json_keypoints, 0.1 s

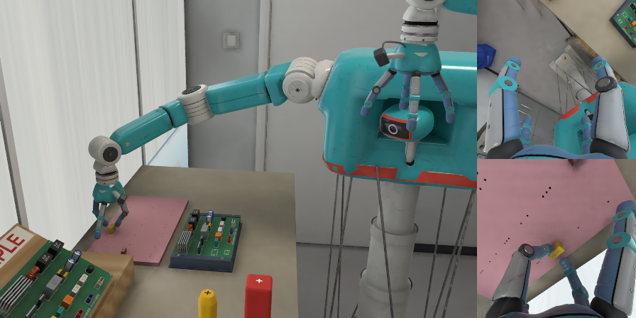R 190 -770 892, 0 0 -100, 14 -99 1, 18, tips 0 -16 123, 96 0 108, 0 16 123, -94 0 111. L 349 -56 1304, 0 0 -100, 0 -100 0, 126, tips 0 73 123, 73 0 123, 0 -73 123, -73 0 123. Base. Camera 1194 -164 1512, -91 -22 -35, -24 97 2
{"right": {"points": [190.1, -769.6, 1012.3, 187.8, -751.3, 892.2, 193.0, -789.0, 892.4], "thumb": [0.0, -15.7, 123.1], "index": [96.2, 0.0, 108.5], "middle": [0.0, 15.8, 123.2], "ring": [-94.0, 0.0, 110.6]}, "left": {"points": [349.3, -55.9, 1424.0, 349.2, -129.0, 1304.0, 349.2, 17.1, 1303.9], "thumb": [0.0, 72.7, 123.1], "index": [72.8, 0.0, 123.1], "middle": [0.0, -72.8, 123.1], "ring": [-72.8, 0.0, 123.1]}, "base": [0.0, 0.0, 0.000]}

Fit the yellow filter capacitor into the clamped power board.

{"right": {"points": [190.6, -769.7, 1005.1, 189.0, -756.2, 885.0, 192.8, -784.4, 885.2], "thumb": [0.0, -11.4, 123.0], "index": [96.2, 0.0, 108.4], "middle": [0.0, 11.2, 123.1], "ring": [-96.3, 0.0, 108.3]}, "left": {"points": [349.6, -56.0, 1423.9, 349.4, -129.1, 1303.9, 349.3, 17.0, 1303.9]}, "base": [0.1, 0.0, 0.000]}
